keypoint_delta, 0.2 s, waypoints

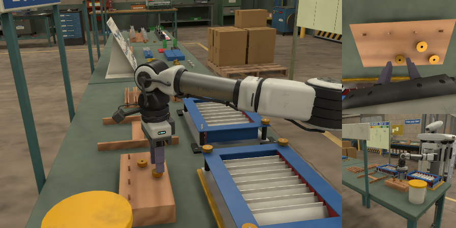R -48 399 705, 0 100 0, -31 0 95, 38. Base. Camera 488, -1 36 93, 100 3 0

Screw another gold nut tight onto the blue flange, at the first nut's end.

R498520502500500500500500500 B500500500
